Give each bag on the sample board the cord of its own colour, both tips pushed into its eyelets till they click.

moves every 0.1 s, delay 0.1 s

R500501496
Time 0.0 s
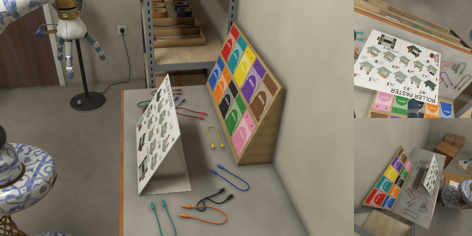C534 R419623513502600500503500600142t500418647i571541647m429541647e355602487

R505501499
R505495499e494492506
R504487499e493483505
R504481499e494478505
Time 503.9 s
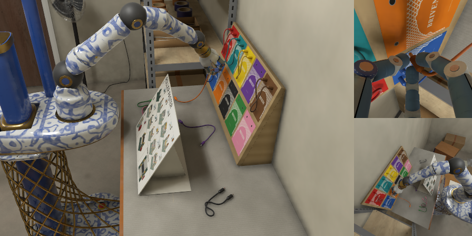C534 R546691633542578546409531529010t500486646i512506648m490505649e461603562

hold
hold
hold
R501499500
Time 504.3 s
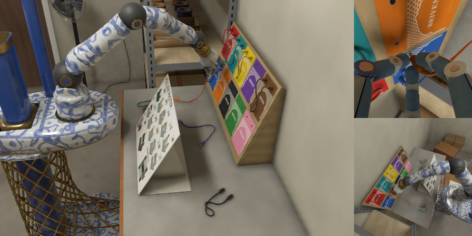C534 R546690633542578546410532529010t500486646i512506648m490505649e461603562

R502499499
hold
hold
hold
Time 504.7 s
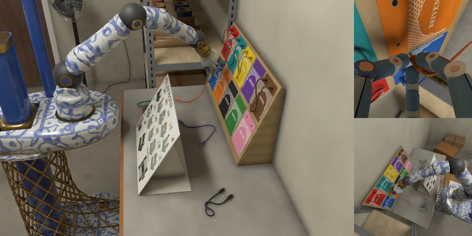C534 R546690633542578546410532529010t500486646i512506648m490505649e461603562

hold
R500499500
hold
hold
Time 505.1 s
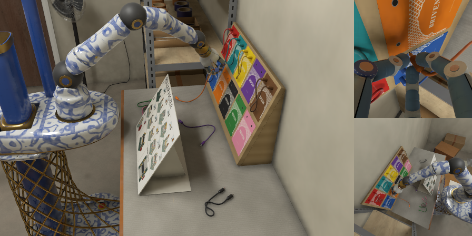C534 R546690633542578546410532529010t500486646i512506648m490505649e461603562

hold
hold
R500500500
hold
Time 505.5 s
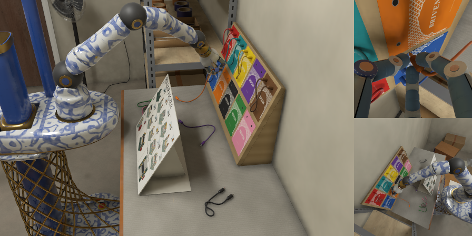C534 R546690633542578546410532529010t500486646i512506648m490505649e461603562

hold
hold
hold
hold
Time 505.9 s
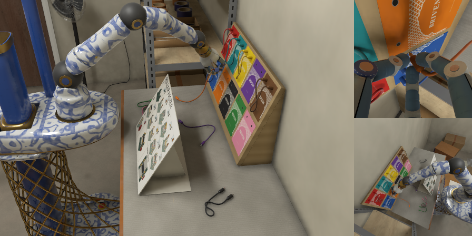C534 R546690633542578546410532529010t500486646i512506648m490505649e461603562

hold
hold
hold
hold
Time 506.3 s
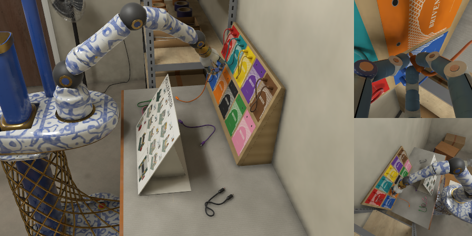C534 R546690633542578546410532529010t500486646i512506648m490505649e461603562

hold
R504499498500499499500
R509498496501498498500
R509499496502497498500
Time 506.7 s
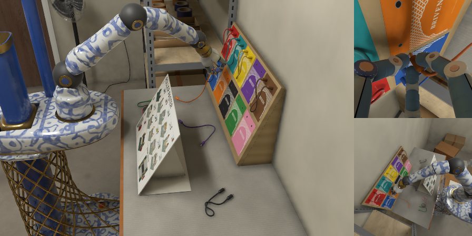C534 R548690632542577547410533528010t500486646i512506648m490505649e461603562

R507501497501497498500
R504500499
R501500500501500499500
hold
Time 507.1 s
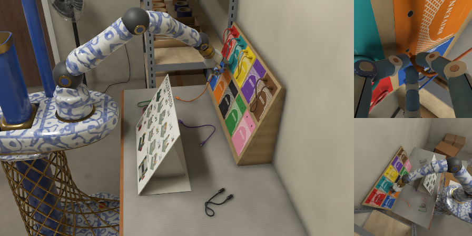C534 R550690631543576549410534526010t500486646i512506648m490505649e464606559

hold
hold
hold
hold
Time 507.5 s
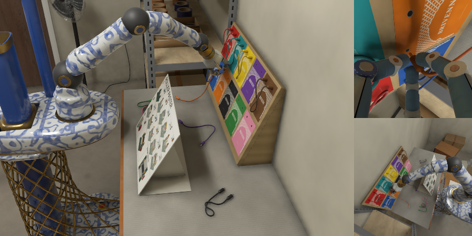C534 R550690631543575550410534526010t500486646i512506648m490505649e464606558

hold
R502500500500500499500
R503501500500500498500
R503502501
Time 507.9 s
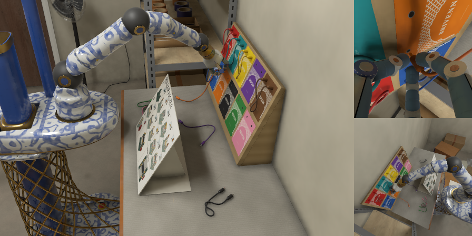C534 R551690631544575550410535526010t500486646i512506648m490505649e464606558

R502502502
R502502502
R502502502
R502501502
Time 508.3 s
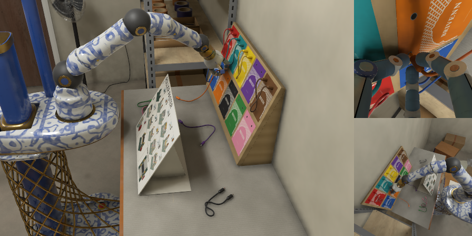C534 R552691632544575550410536526010t500486646i512506648m490505649e464607559

R502501501
hold
hold
hold
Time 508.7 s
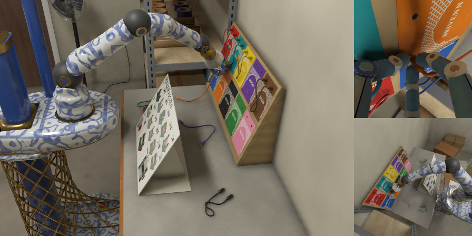C534 R552691633544575550410536526010t500486646i512506648m490505649e465608560

hold
R502501500
R502502501
R502501501
R503500501
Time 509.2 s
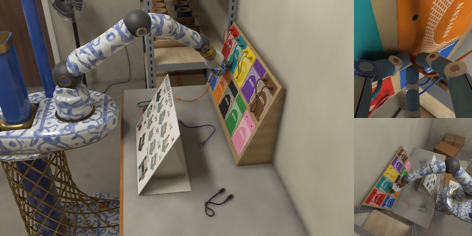C534 R552692633544575550410536526010t500486646i512506648m490505649e465608560

R503500500
R503501499
R502502499
R501503499
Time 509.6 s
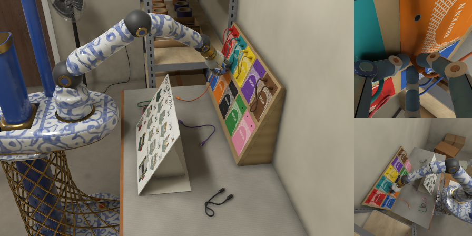C534 R553691633544575550410536526010t500487646i511507648m490505649e465609560

R502502500
R502501501
hold
hold
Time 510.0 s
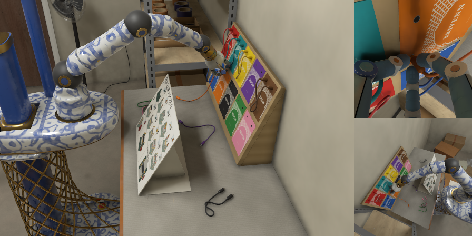C534 R553692633544575550410536526010t500487646i511507648m490505649e466609560

Ri493498497m507498497
Ri498499499m503499499
Ri501500500m499500500
Rt500498500i501501500m499501500
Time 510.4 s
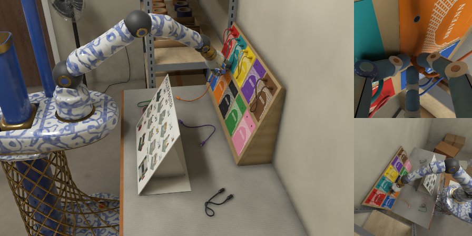C534 R553692633544575550410536526010t500487646i512508648m489505649e466609560

Rt500497500i501501500m498501500
Rt500495501i502501500m498502500
Rt500492501i505503499m495504499
Rt500490502i504502499
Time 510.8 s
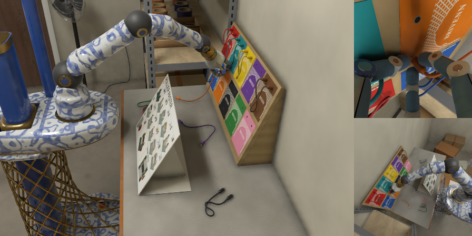C534 R553692633544575550410536526013t500487645i514509648m487507649e466609560

Rt500489503i502501499m497502499
Rt500488503i500499499m499501499
R501500500500501498500t500488503i499499499
R499501501498506491500t500487504m501500499
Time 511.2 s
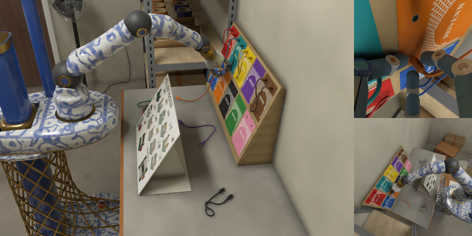C534 R553692633545574550411536526020t500484644i517510647m484509647e466609560

R496502501497512484500
R494504503497516479500t500488505
R495504503497518477500t500490504e461493581
R496501503497517476500t500493503
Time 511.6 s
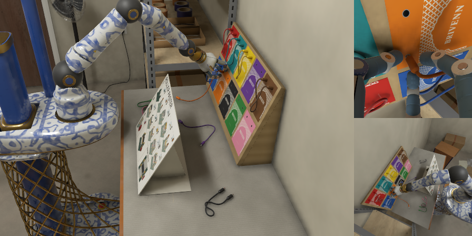C534 R551694634569562537428557539025t500475647i516509646m485509647e456602577

R497500501497516478500t500497501
R498499500497510486500t500505499
Rt500510498
Rt500510498
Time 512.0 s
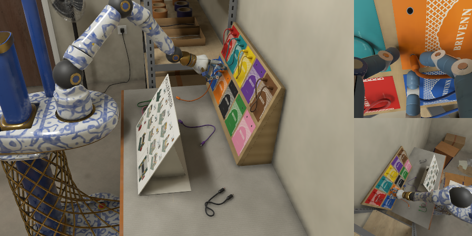C534 R550694634587544522452573548026t500473649i516509646m485509646e445606601

hold
R500500501500501500500t500503499
hold
Rt500506499i496498500m504497500
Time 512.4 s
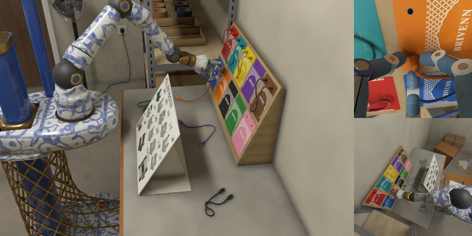C534 R550694634588543521452573548021t500482647i516509646m485509646e444606602

Rt500505500
Rt500505500i496498500m504497500
Rt500504500i496498500m504498500
Rt500501499i498499499m503499499
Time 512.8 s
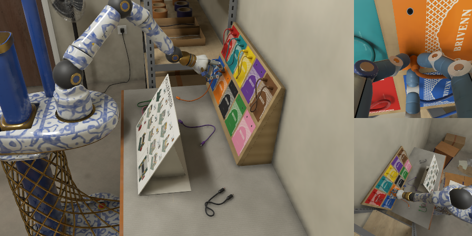C534 R550694634588543521452574548012t500487647i513507647m488507647e444606603

Rt500504497i493496495m508496495
Rt500509495i487492492m514492491
Rt500511494i483491490m517491489
Rm516492490
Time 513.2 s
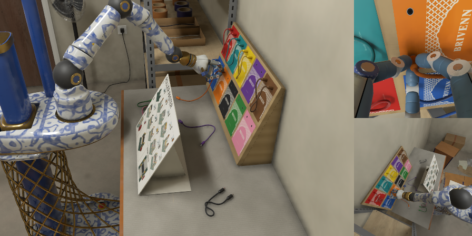C534 R551694634588543521452574548006t500490645i511505645m490505646e444606603

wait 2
R501500500
R503501500
R504501500
R505501501
R506502501
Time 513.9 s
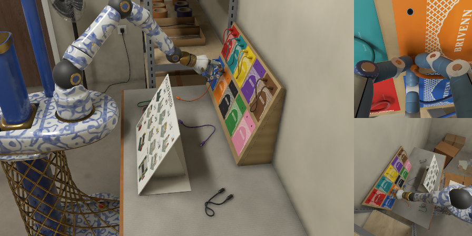C534 R551694634588543521452574548006t500491644i511505645m490505645e444607603

R506502501
R507502500
hold
hold
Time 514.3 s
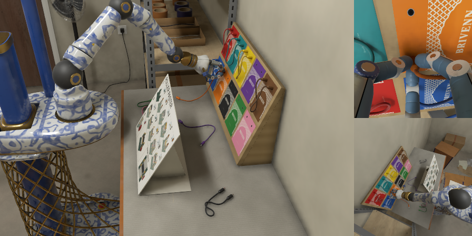C534 R552694634588543521452574548006t500491644i511505645m490505645e445608603

R500500500
R497498500500499500500
R497498500
R498498500500500500500
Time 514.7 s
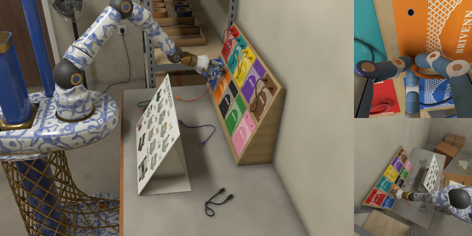C534 R552694634588543521452574548006t500491645i511505646m490505645e445607603

hold
Ri483493490m516493491
hold
hold
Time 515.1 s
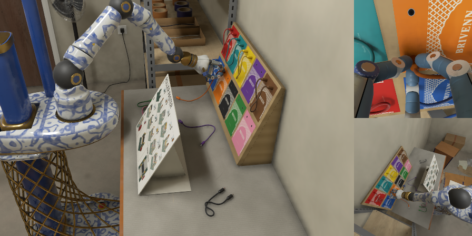C534 R552694634588544521452574548006t500491645i511505646m490505646e445607603

R499499500t500505498i491496496m508496496
R500499500t500499500i500499500m500500499
Ri501500500m499500500
R499498500t500499500i501501500m499501500
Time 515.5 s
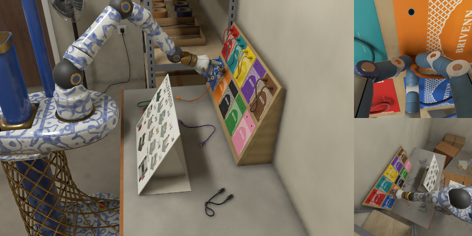C534 R552694634588544521452574548009t500489645i512506646m489506646e445607603

R495497499t500498500i501501500m499501500
R490495497t500497500i502501500m498501500
R484491495t500497500i502501499m497501500
R478487494t500497500m497502500
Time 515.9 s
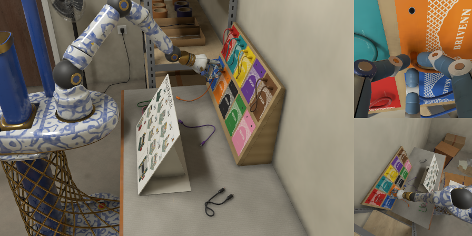C534 R549692633588543521452574548013t500487645i514507646m487507646e443605602

R470482492t500496501i501502500
R466480490t500496501m498502500
R477486493t500497501
Ri501501501
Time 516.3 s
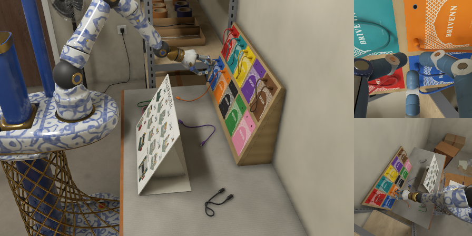C534 R536684630588543522452574548019t500482646i515509646m484508646e434595599

hold
hold
hold
R500501500501500501500
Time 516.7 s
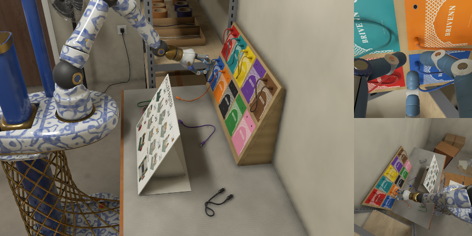C534 R535684629588543521452574548021t500482646i516509647m484509646e432594598

R500504499503502503500
R501507498507505505500
R501510498511507508500
R501514497514510511500e505503500
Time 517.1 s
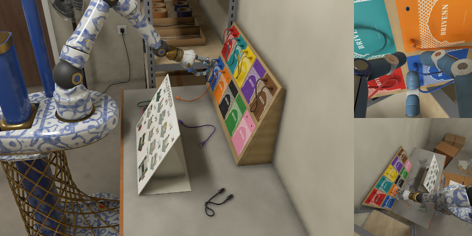C534 R535687629586547520450567556021t500482646i516509647m484509646e433594598

R501516496518513513500e504505503
R500519497521516515500e506505502
R499522496523519517500e508506501
R498524496525522519500e509506500
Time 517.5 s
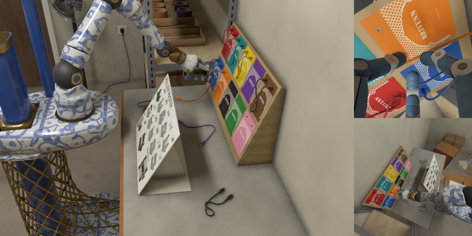C534 R535695628579559518455536582021t500482646i516509647m484509646e436596598

R496524496526526521500e510507499
R494525496527529522500e511507499
R492525498528532523500
R490524499528535525500e512509499
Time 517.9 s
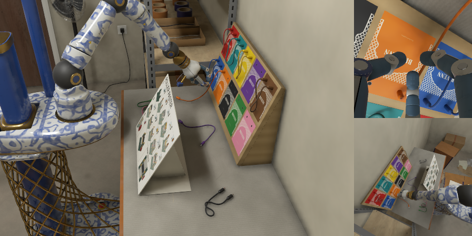C534 R533707626563576515490488599021t500482646i516509647m484509646e440599598

R488523501527538526500e513510498
R487521501525540526500e513510497
R485519502523541526500e514510496
R483516503521542527500e514510496
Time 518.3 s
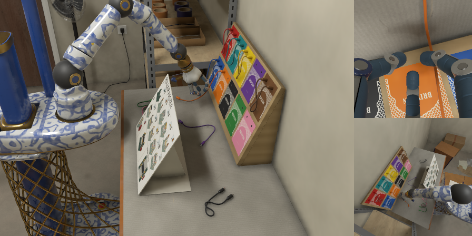C534 R527717626539590518556461573021t500482646i516509647m484509646e445604598

R483512504518542528500e513511496
R483510505515541528500e513511495
R483507505512540528500e513511495
R483504505509539528500e513510495
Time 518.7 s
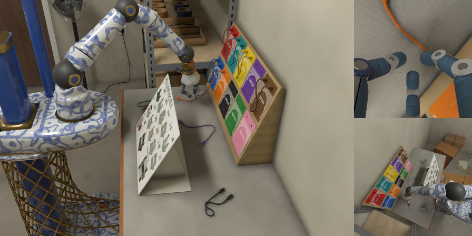C534 R518723629513596525598484513021t500482646i516509647m484509646e451608597

R484501506507536527500e512510495
R485499505505533525500e511509495
R487497504503529524500e509509495
R489496504502526522500e509509495
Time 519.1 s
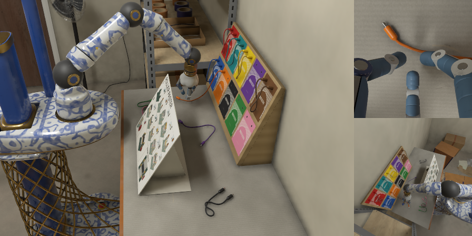C534 R510723631489594533589524460021t500482646i516509647m484509646e456612595

R490496503501522519500
R491495502500518517500
R493496502499515514500
R495497502499511510500
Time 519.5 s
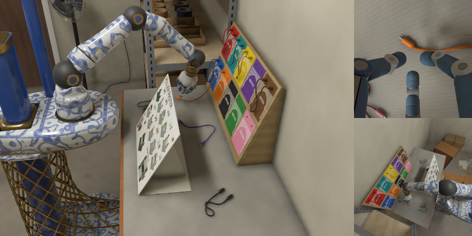C534 R506721633475589539561545435021t500482646i516509647m484509646e459615593

R497498501500507507500
hold
R500499500500501501500
hold
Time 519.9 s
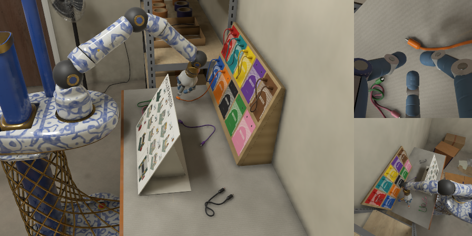C534 R504720633471587540551550430021t500482646i516509647m484509646e460617593

hold
hold
R497512506505495504500
R494523512509490508500
R496527513510489509500
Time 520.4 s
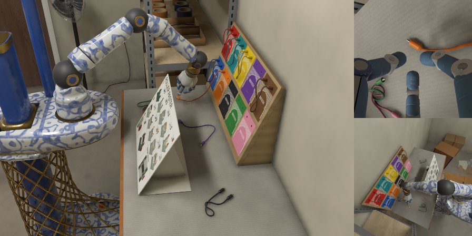C534 R503722634467585542552553433021t500482646i516509647m484509646e462620593

R495525511510491507500
R496519508507495504500
R497513505
R498507502
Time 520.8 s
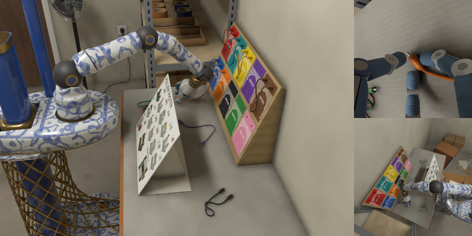C534 R501732639453575547553567448021t500482646i516509646m484509646e469636591

Rm499503501
Ri502505502m498505503
Ri503506502
Rt500505500i489497499m511497499
Ri486496497m514498498
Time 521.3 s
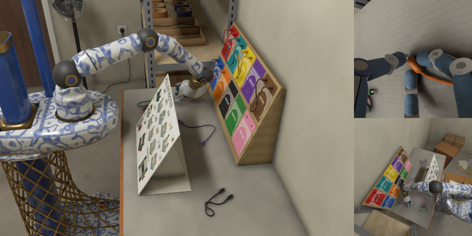C534 R501733640453574547553567448018t500482646i515505645m485506645e469637591

Rm515500498
R499502501m518502496
Ri489500496m518503495
Ri488500495
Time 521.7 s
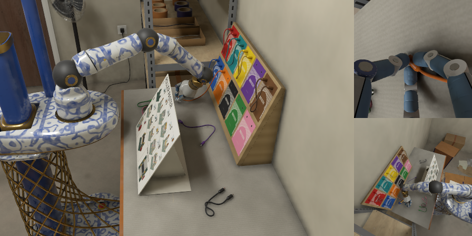C534 R501733640453574547553567448008t500486646i512502646m490502646e469637591

hold
hold
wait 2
R500499501
R500495501
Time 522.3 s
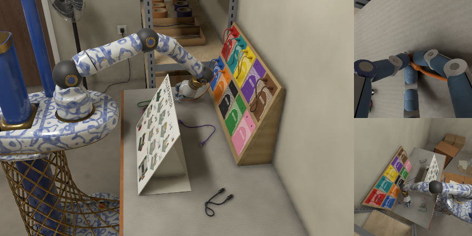C534 R501733640452574547553567448008t500486646i513502647m491502647e469637591

R500491501
R500487500
R500485500
R500486500
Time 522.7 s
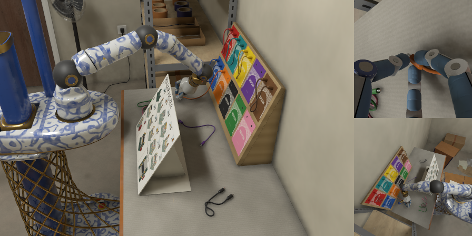C534 R501729640453574547553567448009t500486646i514503647m493507648e469634591

R500492500
hold
Rm514495493
Ri487501495
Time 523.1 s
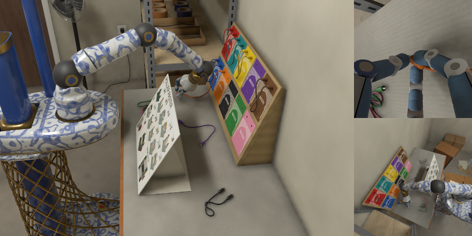C534 R501726640453574547553567448010t500486646i513501646m493509648e468631591

Ri488502496m514494492
R500506499m515495492
R500513499500500501500i489503497m516496493
R500515500
